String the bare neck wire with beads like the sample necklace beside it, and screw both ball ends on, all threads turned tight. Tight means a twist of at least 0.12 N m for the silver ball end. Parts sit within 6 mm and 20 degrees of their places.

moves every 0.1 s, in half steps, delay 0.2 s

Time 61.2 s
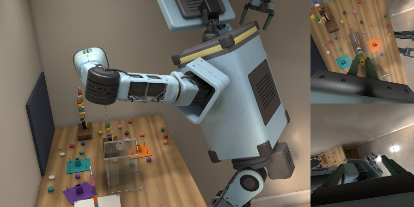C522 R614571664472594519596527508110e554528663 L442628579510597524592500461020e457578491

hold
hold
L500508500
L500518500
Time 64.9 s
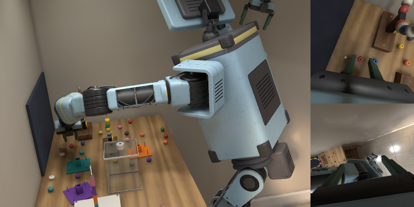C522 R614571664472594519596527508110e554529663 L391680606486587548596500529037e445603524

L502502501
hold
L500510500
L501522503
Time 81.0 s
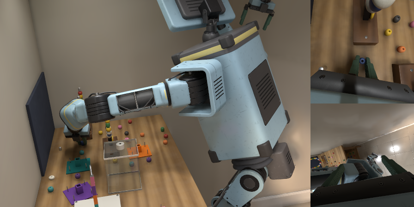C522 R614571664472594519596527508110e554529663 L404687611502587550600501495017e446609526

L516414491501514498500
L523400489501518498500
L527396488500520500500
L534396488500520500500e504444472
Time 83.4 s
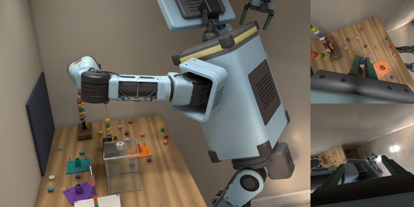C522 R614571664472594519596527508110e554528663 L437638611523587544588500453017e447585512

hold
L501498498500500500520
hold
L500500500
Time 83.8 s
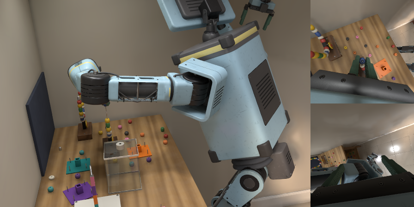C522 R614571664472594519596527508110e554528663 L437639611523587544588500453019e447586512

hold
L501498503
L504480506497508503500
L514464513495518507500e501470522
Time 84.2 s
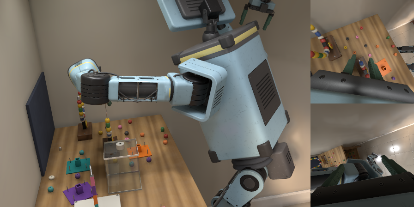C522 R614571664472594519596527508110e554528663 L437639611523587544588500453037e447586512

L538478530494526511500e499468540
L561504543491530514500e496482556
L572526542491530514500
L572542531493530514500
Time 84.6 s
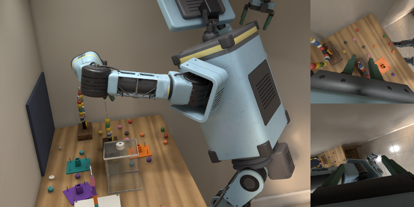C522 R614571664472594519596527508110e554529663 L445635617524590536578504438037e447580521

L571554522493532514500
L570558518492532512500
L568560513492532512500
L567562508493532514500
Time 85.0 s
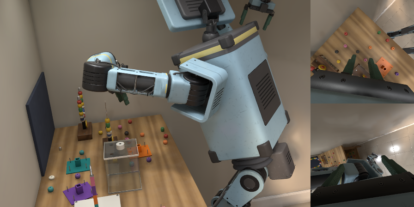C522 R614571664472594519596527508110e554529663 L461646622521595525560507421037e446581532

L566562504493530514500
L565564501491530514500
L566564500491532514500e509510560
L565562495494532513500e513510562
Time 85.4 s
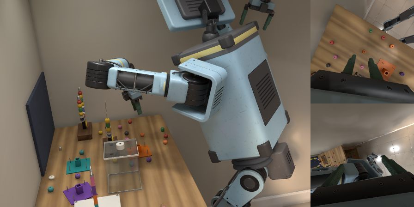C522 R614571664472594519596527508110e554529663 L476660623516598514539507408037e447584544

L567560491494530513500e515510560
L568560486491530514500
L570554480491532514500
L567550477494530513500
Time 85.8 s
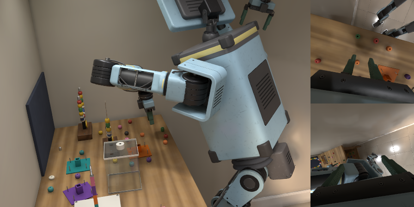C522 R614571664472594519596527508110e554528663 L490673621508600505515504401037e450586557

L555534477494524511500
L539518480495516507500
L518506489499508504500
hold
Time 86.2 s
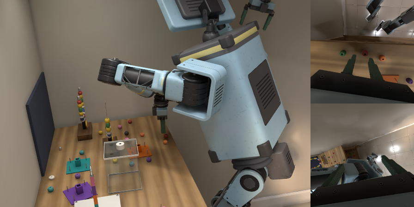C522 R614571664472594519596527508110e554529663 L503681616500600500496500400037e454589568

hold
L501516498498500499500
L501530496
L501534498e502518507
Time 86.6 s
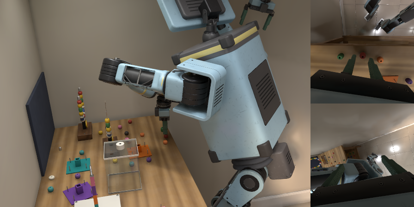C522 R614571664472594519596527508110e554529663 L503683615500600500495500400037e455590568

L500528500e504514508
L501518498e499510502
Le498504499
hold
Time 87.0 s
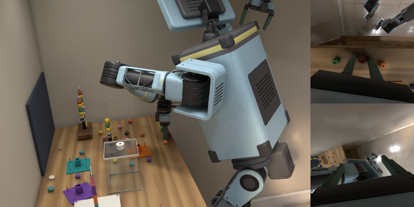C522 R614571664472594519596527508110e554529663 L503689615500600499495499400037e455593570

hold
L502500501500500500463
hold
L499500502
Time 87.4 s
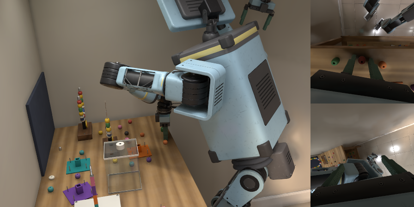C522 R614571664472594519596527508110e554529663 L503689615500600499495499400037e455593570

hold
L498496499500502500500
L490478492500510500500
L479458486500518500500
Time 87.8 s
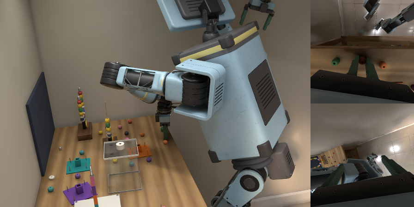C522 R614571664472594519596527508110e554529663 L503688615500600499495499400021e455593570

L462444476500528500500
L448436467500534500500e481442434
L443432463500534500500e482442424
L443432463498534499500e484452418
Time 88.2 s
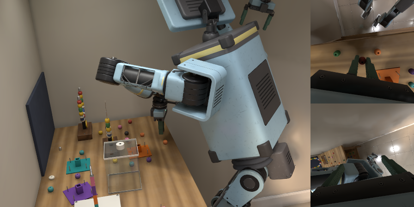C522 R614571664472594519596527508110e554529663 L495677610500600500475500403021e451583559

L442432465498534499500e490456418
L442430467500536500500
L445432464500536500500
L445434464498536499500
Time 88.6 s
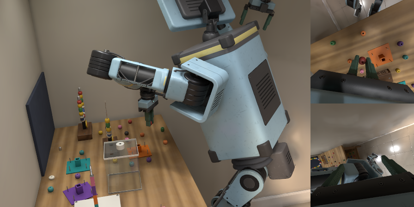C522 R614571664472594519596527508110e554528663 L482661603500600500451500413021e449573541

L442432465498536499500
L440434464500534500500
L441436463500534500500
L439438462500536500500
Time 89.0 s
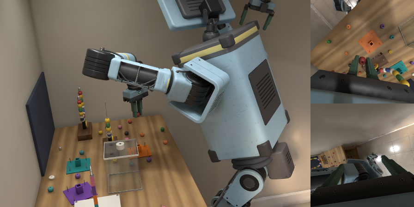C522 R614571664472594519596527508110e554528663 L470647595500600500430500429021e450569523

L435440461500536500500e515492439
L434446458500536500500
L430454457499536502500
L428462456499534502500
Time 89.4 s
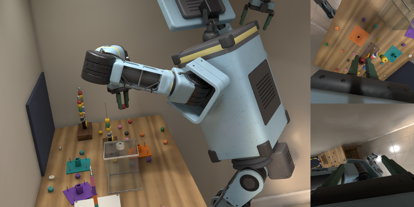C522 R614571664472594519596527508110e554528663 L456633586501600500413501450021e453568509

L441480463498526499500
L460496475498518499500
L479502488499510502500
hold
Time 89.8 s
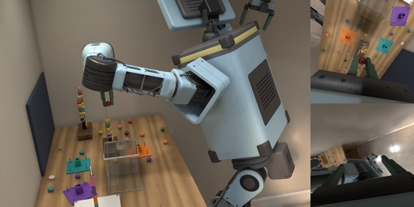C522 R614571664472594519596527508110e554528663 L443628578501600500405501469021e454571502

hold
hold
L501516498
L501530498
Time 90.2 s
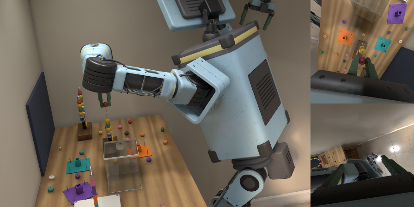C522 R614571664472594519596527508110e554528663 L442628578500600500405500470021e454571501

L499532497
L500528500e498506499
L500528500e499502504
L500528500
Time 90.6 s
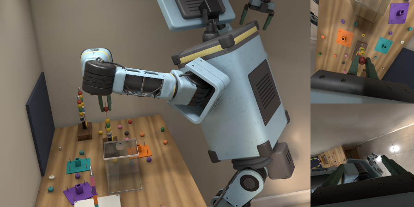C522 R614571664472594519596527508110e554528663 L442635578500600500405500470021e453574501

L500518500
L500506500
hold
hold
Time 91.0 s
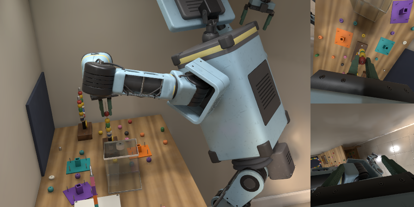C522 R614571664472594519596527508110e554529663 L442639578500600500405500470021e453574501

L500500500500500500517
hold
hold
hold
L500496500498502499500
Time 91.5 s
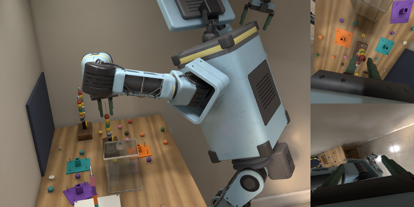C522 R614571664472594519596527508110e554529663 L442639578500600500405500470038e453574501

L498478493496510501500
L492464480493518502500
L478480452489524502500
L463504430486530504500
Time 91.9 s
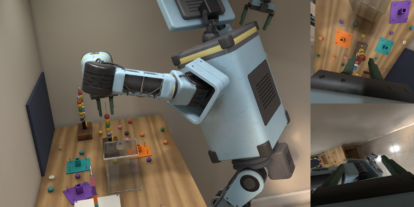C522 R614571664472594519596527508110e554529663 L442636576499600498403499475038e454573501

L453528427483532505500
L448546435483532505500e505516480
L445556445483530505500
L445558451483530505500
